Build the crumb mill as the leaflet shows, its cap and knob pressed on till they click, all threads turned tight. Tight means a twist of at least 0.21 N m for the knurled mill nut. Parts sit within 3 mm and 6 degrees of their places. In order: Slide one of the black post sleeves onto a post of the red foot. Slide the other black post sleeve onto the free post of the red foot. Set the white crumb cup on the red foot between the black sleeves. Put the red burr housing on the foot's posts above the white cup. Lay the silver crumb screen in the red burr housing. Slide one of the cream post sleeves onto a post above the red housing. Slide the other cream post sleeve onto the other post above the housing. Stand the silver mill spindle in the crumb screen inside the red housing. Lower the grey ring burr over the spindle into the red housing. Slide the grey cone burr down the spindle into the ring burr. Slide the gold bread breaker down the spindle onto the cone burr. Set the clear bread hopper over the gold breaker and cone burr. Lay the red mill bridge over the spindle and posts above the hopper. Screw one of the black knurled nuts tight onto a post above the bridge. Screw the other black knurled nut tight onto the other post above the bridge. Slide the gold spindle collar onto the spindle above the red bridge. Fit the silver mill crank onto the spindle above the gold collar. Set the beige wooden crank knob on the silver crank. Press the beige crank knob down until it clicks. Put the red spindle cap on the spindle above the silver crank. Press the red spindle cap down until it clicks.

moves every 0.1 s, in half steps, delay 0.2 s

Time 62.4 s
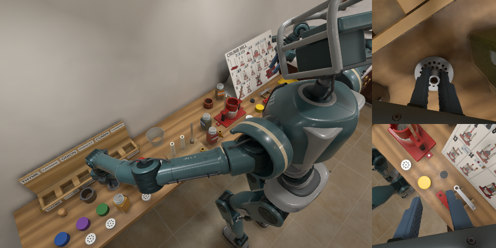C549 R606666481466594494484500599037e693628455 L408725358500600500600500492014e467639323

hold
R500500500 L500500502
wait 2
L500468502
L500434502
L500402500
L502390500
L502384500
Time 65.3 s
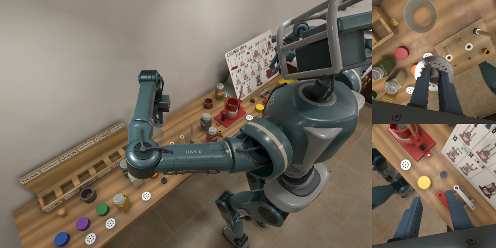C549 R606666481466594494484500599037e693628455 L471664401500600499600500491014e467614327

L594500565e508478582
L597498567
L595498567
L594500565500502500500
L594500565
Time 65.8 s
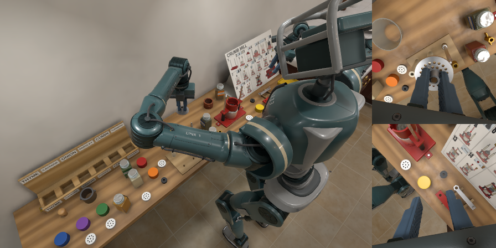C549 R606666481466594494484500599037e693628455 L498664419500600499600500491014e470609350

L594498565e540484591
L595498567502500500500e547484590
L594498565e553488587
L594500565e559494586
L594500565
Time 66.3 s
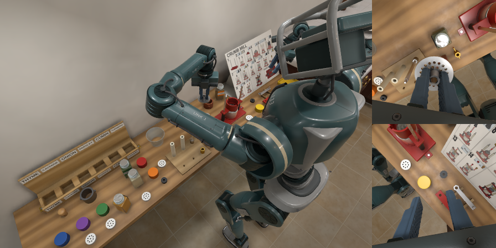C549 R606666481466594494484500599037e693628455 L523664436500600499599500490014e481606374

L594500565
L596504565
L592512563
L579538555
L561568544
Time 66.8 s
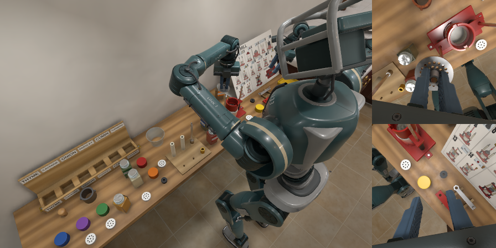C549 R606666481466594494484500599037e693628455 L548666453500600499599500490014e501607395

L536596525
L514608510500500498500
L500596500
L498574498
L500540498
